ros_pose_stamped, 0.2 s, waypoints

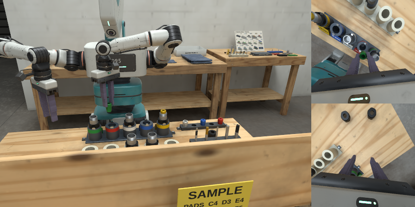R 414 -283 176, 0 0 -100, -75 -67 0, 58. L 328 -43 187, -1 1 -100, 68 -73 -1, 28. Base. Camera 1347 31 611, -91 14 -39, 14 99 1
right_pose: {position: {x: 0.4142, y: -0.2834, z: 0.1760}, orientation: {x: -0.913, y: 0.409, z: 0.000, w: 0.003}}
right_gripper: {position: 0.0577}
left_pose: {position: {x: 0.3276, y: -0.0431, z: 0.1875}, orientation: {x: -0.930, y: -0.368, z: 0.001, w: 0.006}}
left_gripper: {position: 0.0281}
base: {forward: 0.0000, left: 0.0000, turn_left: 0.000}

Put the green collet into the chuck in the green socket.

right_pose: {position: {x: 0.4264, y: -0.3316, z: 0.1760}, orientation: {x: -0.912, y: 0.409, z: -0.002, w: -0.001}}
left_pose: {position: {x: 0.3326, y: -0.0912, z: 0.1865}, orientation: {x: -0.930, y: -0.367, z: 0.000, w: 0.001}}
left_gripper: {position: 0.0000}
